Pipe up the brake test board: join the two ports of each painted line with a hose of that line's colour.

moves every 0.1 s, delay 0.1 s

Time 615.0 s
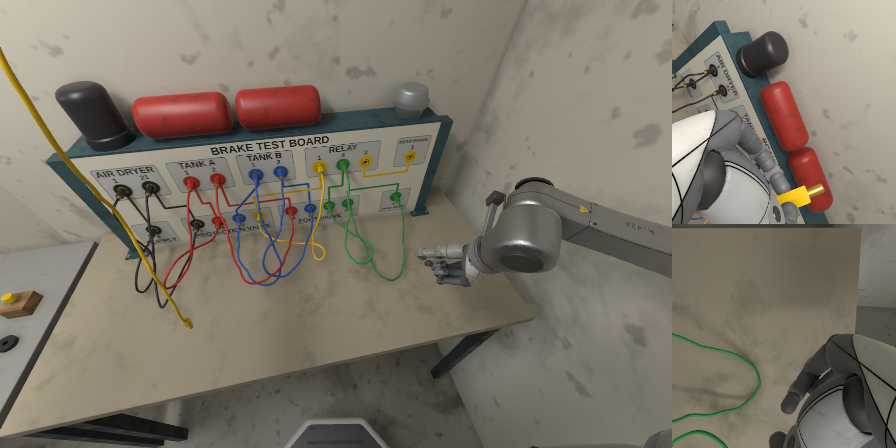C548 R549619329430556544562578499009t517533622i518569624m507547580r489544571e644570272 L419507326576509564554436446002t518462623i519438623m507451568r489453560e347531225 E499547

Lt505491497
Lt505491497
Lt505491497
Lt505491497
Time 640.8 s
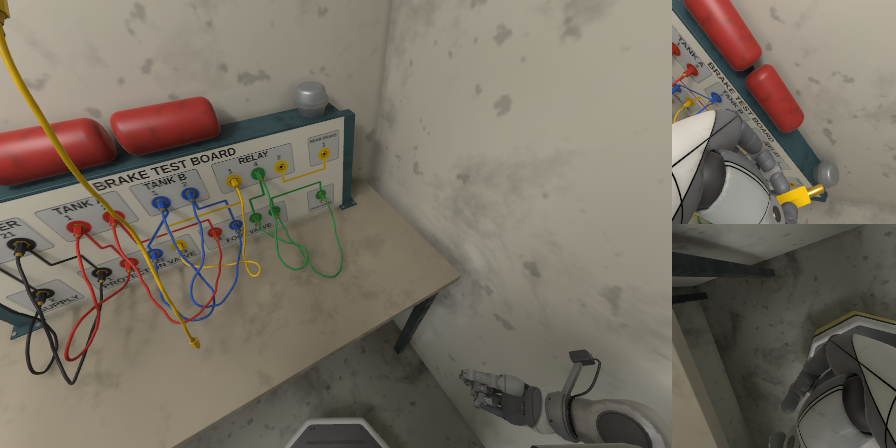C548 R564649279413524544527596500009t517533622i518569624m507547580r489544571e629591178 L428506318576509564554436446002t518462623i519438623m507451568r489453560e347529226 E499547

Lt505491497
Lt505491497
Lt505491497
Lt505491497
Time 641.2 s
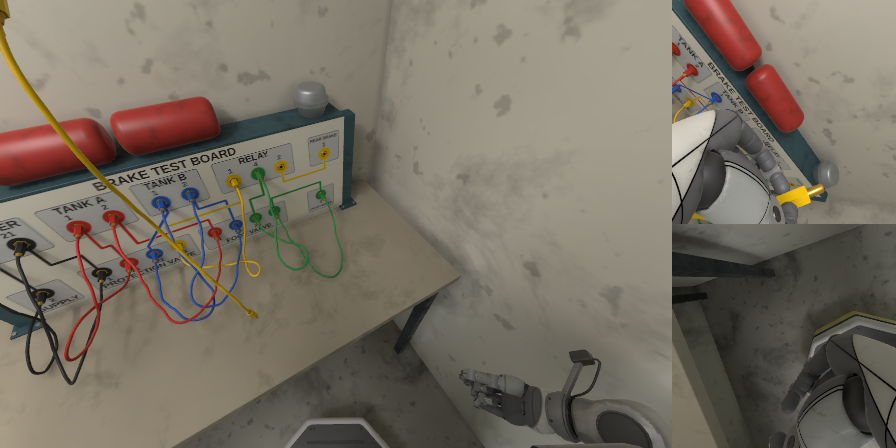C548 R564649279413524544527596500009t517533622i518569624m507547580r489544571e629591178 L428506318576509564554436446002t518462623i519438623m507451568r489453560e347529226 E499547

Lt505491497
Lt505491497
Lt505491497
Lt505491497
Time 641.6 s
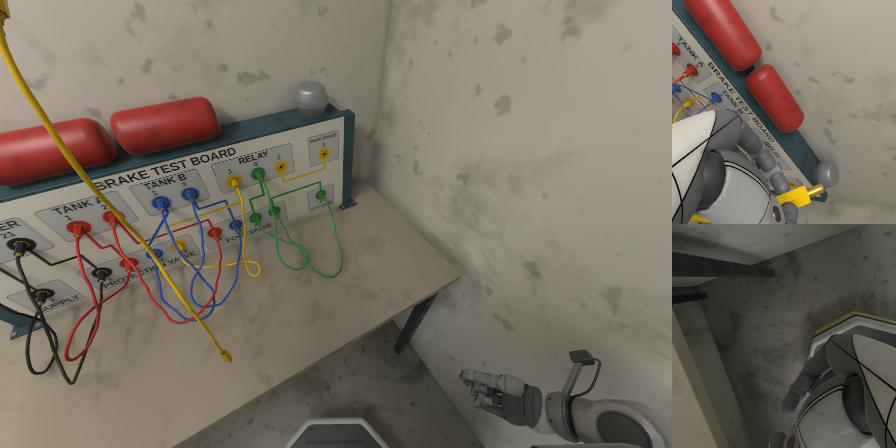C548 R564649279413524544527596500009t517533622i518569624m507547580r489544571e629591178 L428506318576509564554436446002t518462623i519438623m507451568r489453560e347529226 E499547

Lt505491497
Lt505491497
Lt505491497
Lt505491497
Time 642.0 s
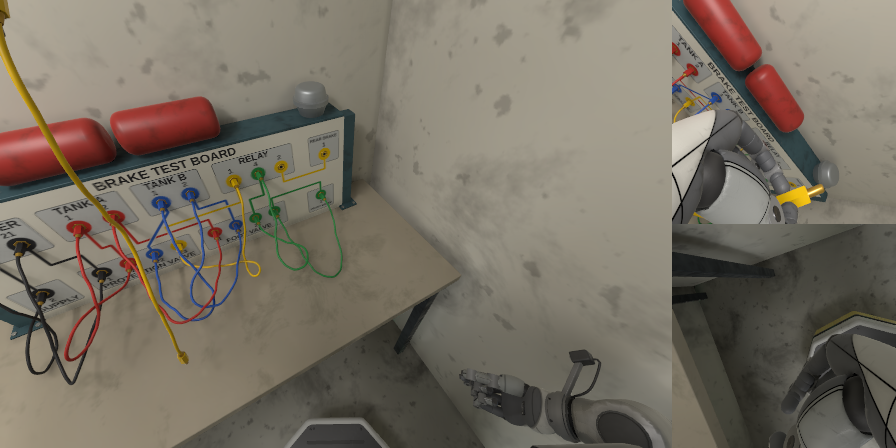C548 R564649279413524544527596500009t517533622i518569624m507547580r489544571e629591178 L428506318576509564554436446002t518462623i519438623m507451568r489453560e347529226 E499547

Lt505491497
Lt505491497
Lt505491497
Lt505491497
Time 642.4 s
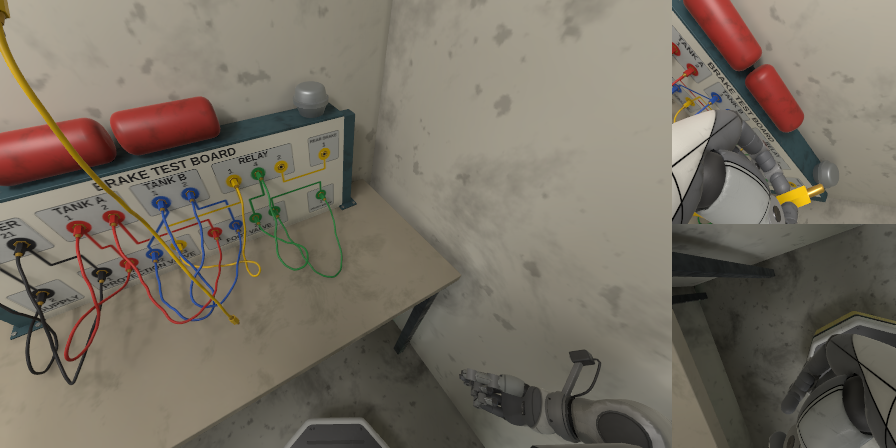C548 R564649279413524544527596500009t517533622i518569624m507547580r489544571e629591178 L428506318576509564554436446002t518462623i519438623m507451568r489453560e347529226 E499547

Lt505491497
Lt505491497
Lt505491497
Lt505491497
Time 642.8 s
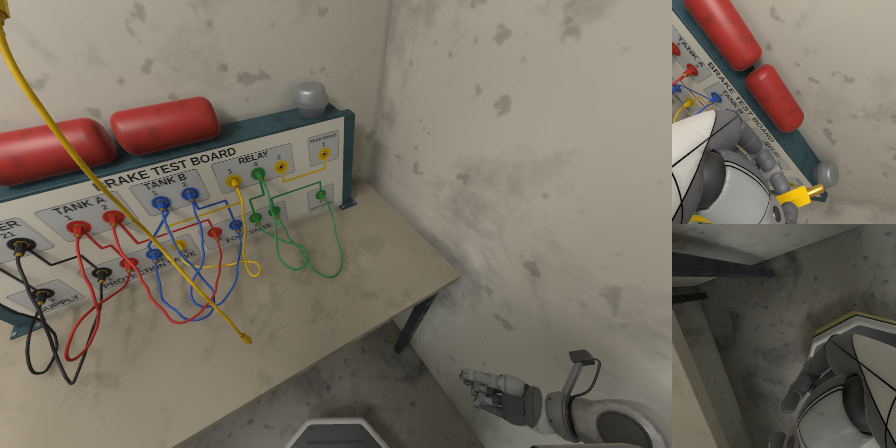C548 R564649279413524544527596500009t517533622i518569624m507547580r489544571e629591178 L428506318576509564554436446002t518462623i519438623m507451568r489453560e347529226 E499547

Lt505491497
Lt505491497
Lt505491497
Lt505491497
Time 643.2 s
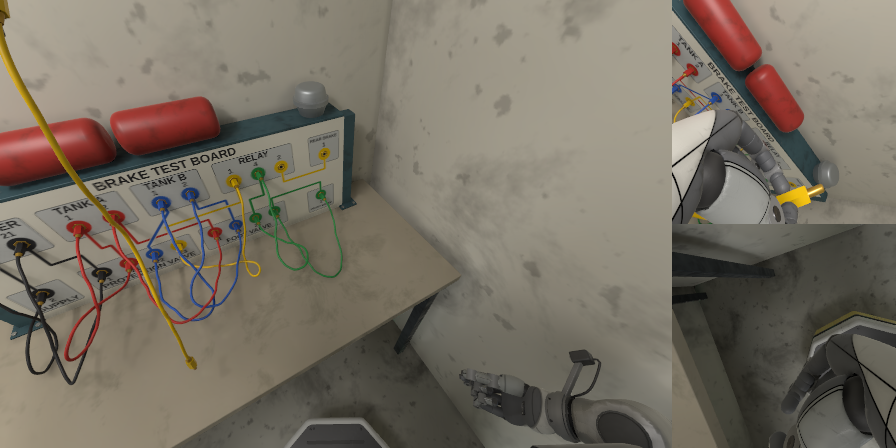C548 R564649279413524544527596500009t517533622i518569624m507547580r489544571e629591178 L428506318576509564554436446002t518462623i519438623m507451568r489453560e347529226 E499547

Lt505491497
Lt505491497
Lt505491497
Lt505491497
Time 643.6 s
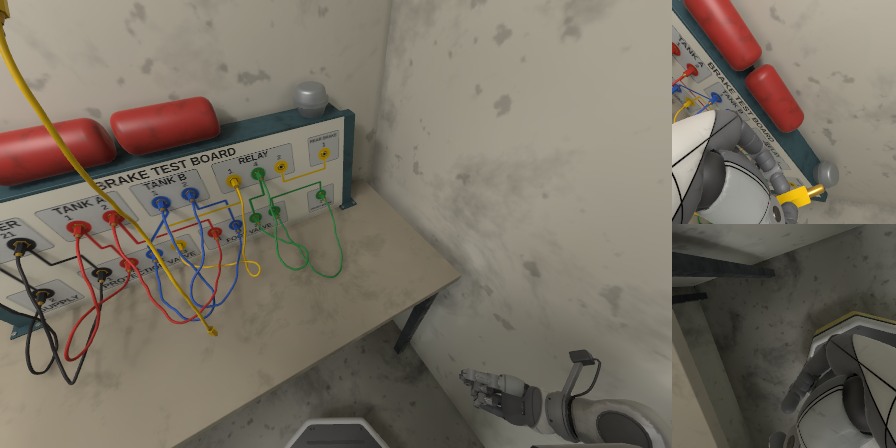C548 R564649279413524544527596500009t517533622i518569624m507547580r489544571e629591178 L428506318576509564554436446002t518462623i519438623m507451568r489453560e347529226 E499547

Lt505491497
Lt505491497
Lt505491497
Lt505491497
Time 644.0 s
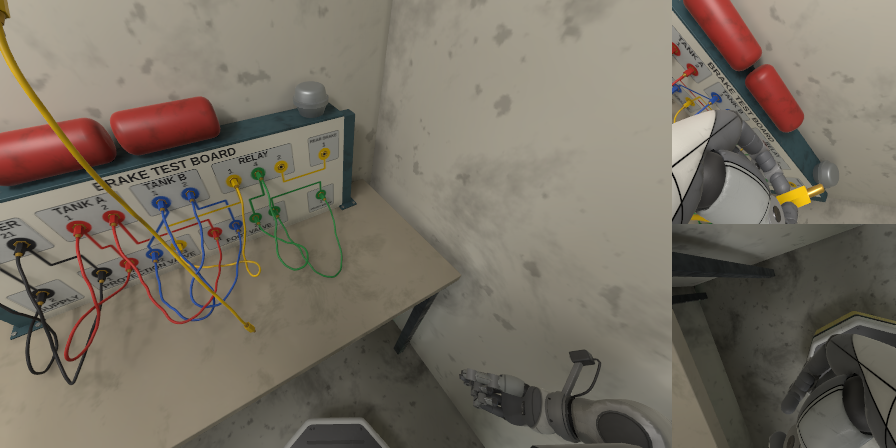C548 R564649279413524544527596500009t517533622i518569624m507547580r489544571e629591178 L428506318576509564554436446002t518462623i519438623m507451568r489453560e347529226 E499547

Lt505491497
Lt505491497
Lt505491497
Lt505491497
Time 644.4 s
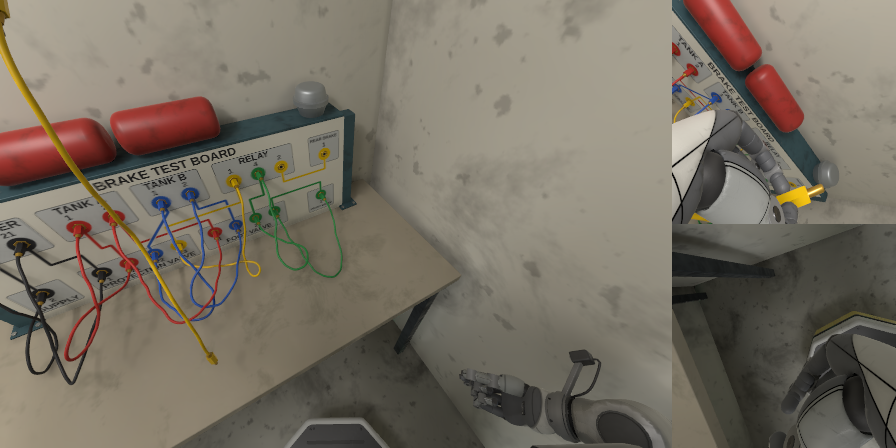C548 R564649279413524544527596500009t517533622i518569624m507547580r489544571e629591178 L428506318576509564554436446002t518462623i519438623m507451568r489453560e347529226 E499547

Lt505491497
Lt505491497
Lt505491497
Lt505491497
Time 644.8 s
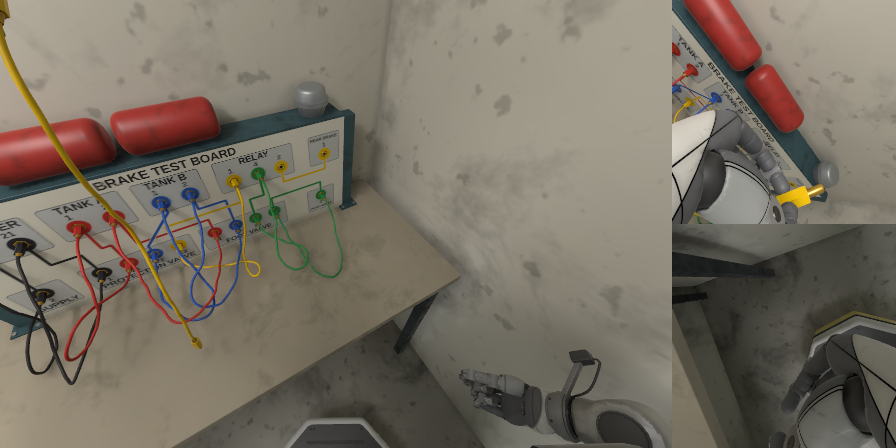C548 R564649279413524544527596500009t517533622i518569624m507547580r489544571e629591178 L428506318576509564554436446002t518462623i519438623m507451568r489453560e347529226 E499547

Lt505491497
Lt505491497
Lt505491497
Lt505491497
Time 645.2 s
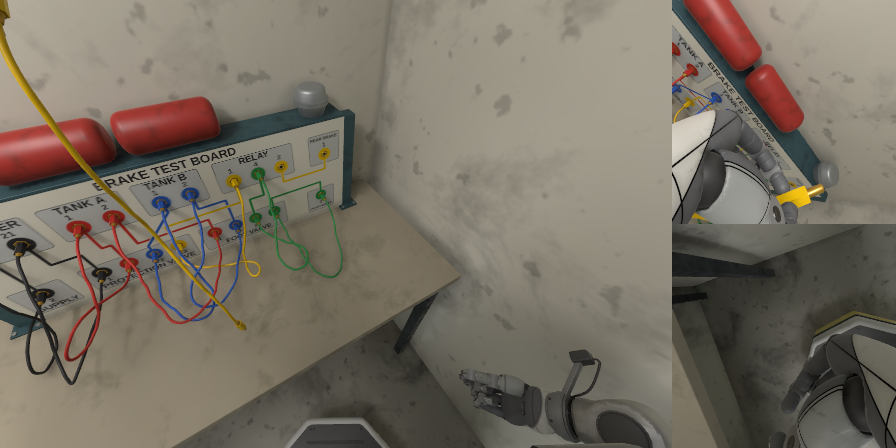C548 R564649279413524544527596500009t517533622i518569624m507547580r489544571e629591178 L428506318576509564554436446002t518462623i519438623m507451568r489453560e347529226 E499547

Lt505491497
Lt505491497
Lt505491497
Lt505491497
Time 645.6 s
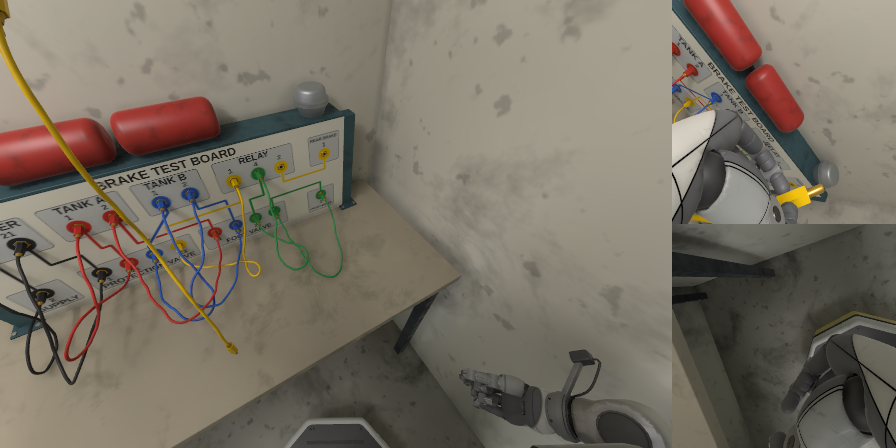C548 R564649279413524544527596500009t517533622i518569624m507547580r489544571e629591178 L428506318576509564554436446002t518462623i519438623m507451568r489453560e347529226 E499547

Lt505491497
Lt505491497
Lt505491497
Lt505491497
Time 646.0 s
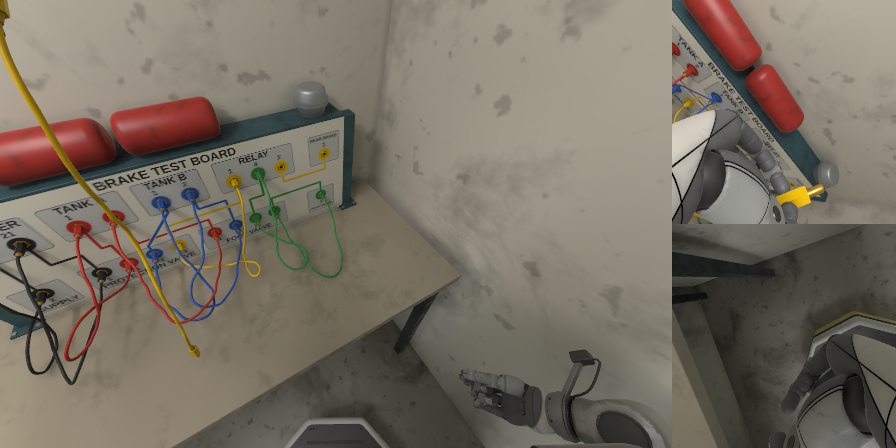C548 R564649279413524544527596500009t517533622i518569624m507547580r489544571e629591178 L428506318576509564554436446002t518462623i519438623m507451568r489453560e347529226 E499547

Lt505491497
Lt505491497
Lt505491497
Lt505491497
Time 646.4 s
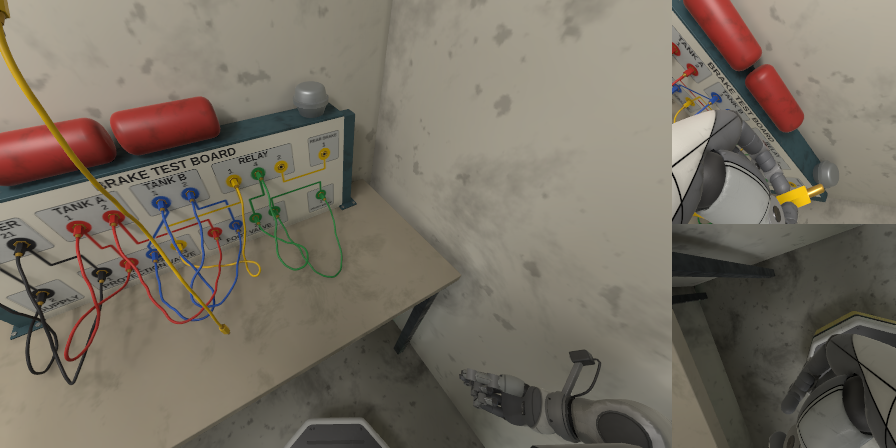C548 R564649279413524544527596500009t517533622i518569624m507547580r489544571e629591178 L428506318576509564554436446002t518462623i519438623m507451568r489453560e347529226 E499547

Lt505491497 E503501
Lt505491497 E521504
Lt505491497 E550510
Lt505491497 E576515
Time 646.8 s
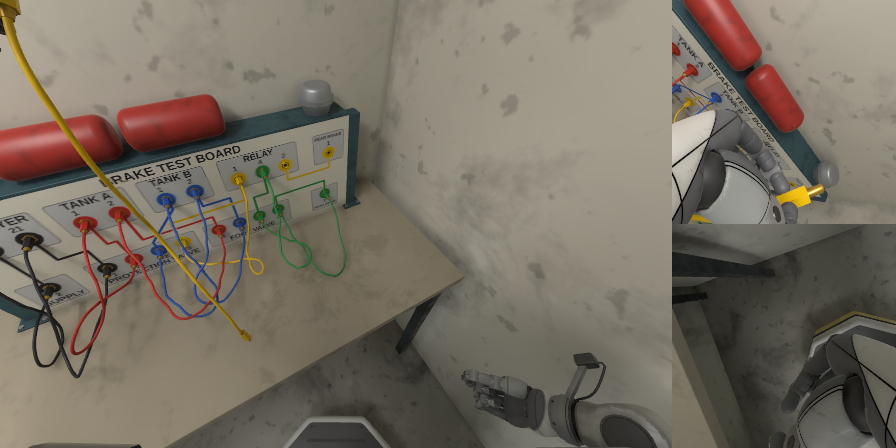C548 R568649274417524550527596499009t517533622i518569624m507547580r489544571e625591169 L435506322580509559550436442002t518462623i519438623m507451568r489453560e347528237 E503548

Lt505491497 E585517
Lt505491497 E569514
Lt505491497
Lt505491497
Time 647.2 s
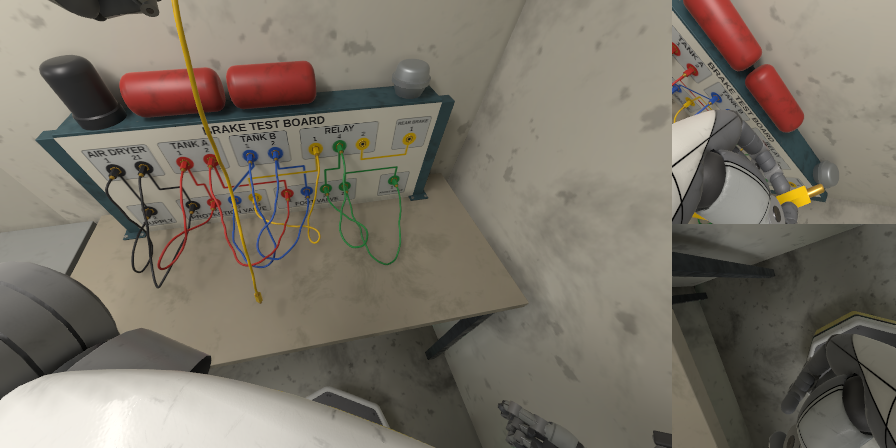C552 R578647254434524571526596491009t517533622i518569624m507547580r489544571e604589137 L464505337594509534532436430002t518462623i519438623m507451568r489453560e356527280 E520551

Lt505491497
Lt505491497
Lt505491497
Lt505491497
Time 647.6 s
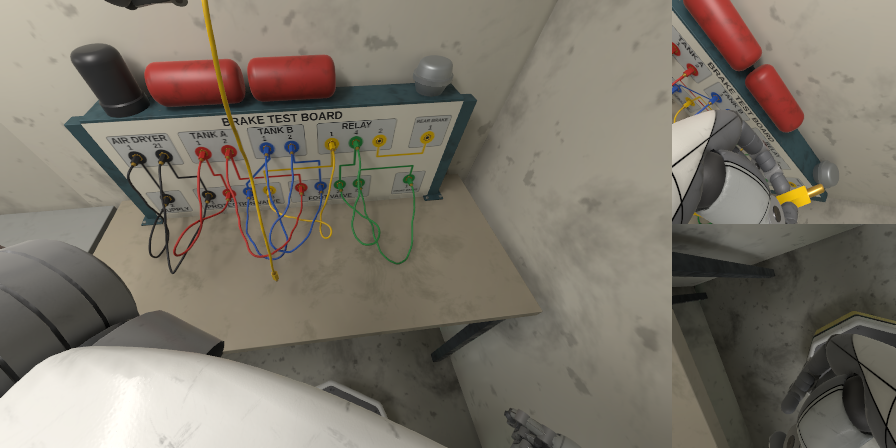C552 R579647251437524574525596490009t517533622i518569624m507547580r489544571e600589133 L469505339595509530529436429002t518462623i519438623m507451568r489453560e358527285 E522552

Lt505491497
Lt505491497
Lt505491497
Lt505491497
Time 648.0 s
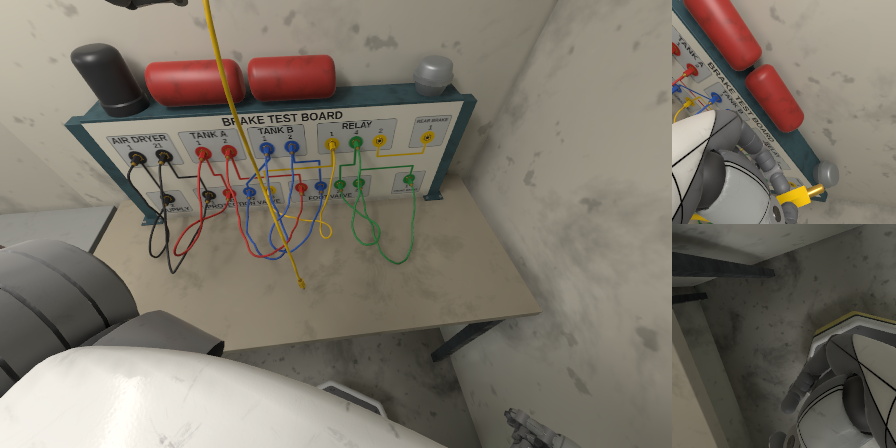C552 R579647251437524574525596490009t517533622i518569624m507547580r489544571e600589133 L469505339595509530529436429002t518462623i519438623m507451568r489453560e358527286 E522552

Lt505491497
Lt505491497
Lt505491497
Lt505491497
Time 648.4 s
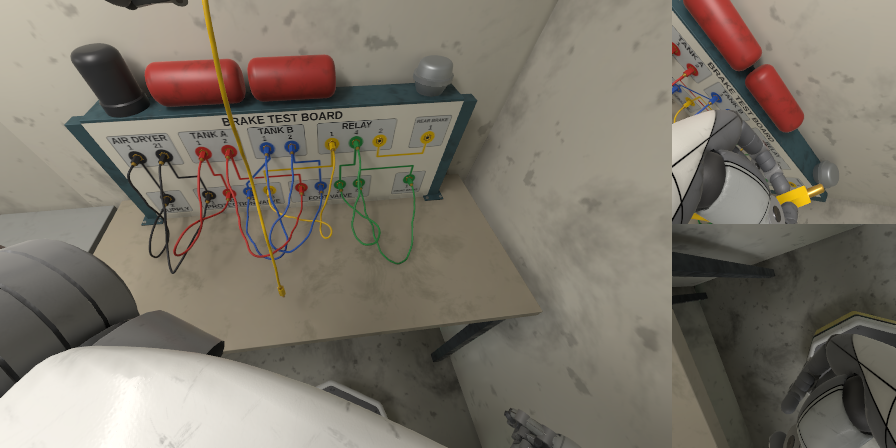C552 R579647251437524574525596490009t517533622i518569624m507547580r489544571e600589133 L469505339595509530529436429002t518462623i519438623m507451568r489453560e358527286 E522552

Lt505491497
Lt505491497
Lt505491497
Lt505491497
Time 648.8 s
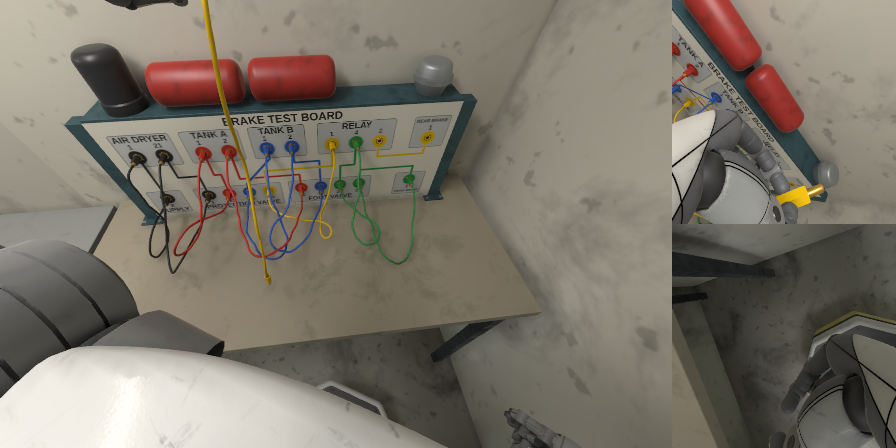C552 R579647251437524574525596490009t517533622i518569624m507547580r489544571e600589133 L469505339595509530529436429002t518462623i519438623m507451568r489453560e358527286 E522552

Lt505491497
Lt505491497
Lt505491497
Lt505491497
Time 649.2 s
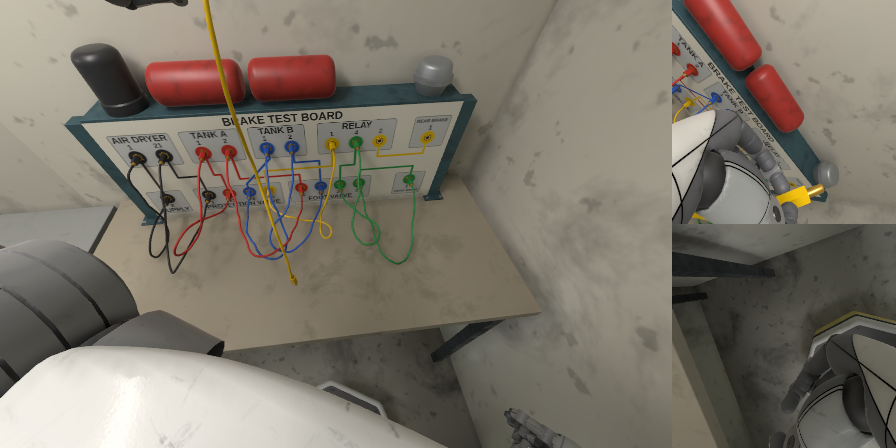C552 R579647251437524574525596490009t517533622i518569624m507547580r489544571e600589133 L469505339595509530529436429002t518462623i519438623m507451568r489453560e358527286 E522552

Lt505491497
Lt505491497
Lt505491497
Lt505491497
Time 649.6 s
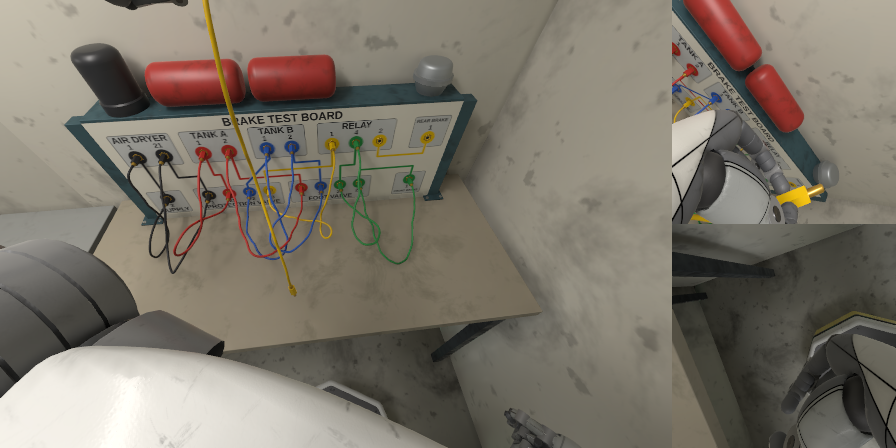C552 R579647251437524574525596490009t517533622i518569624m507547580r489544571e600589133 L469505339595509530529436429002t518462623i519438623m507451568r489453560e358527286 E522552

Lt505491497
Lt505491497
Lt505491497
Lt505491497
